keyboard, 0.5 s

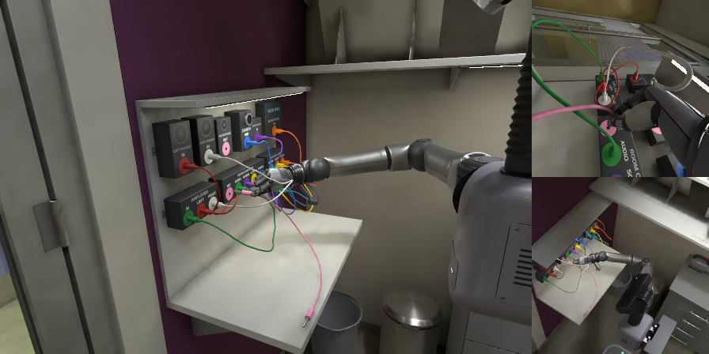R -43 309 847, -84 53 8, -43 -58 -69, 0, tips 11 29 106, 15 43 105, 5 38 55, -8 36 48. Base. Camera 534, -1 30 96, 100 4 0

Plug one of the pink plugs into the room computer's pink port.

> a2 f2 w2
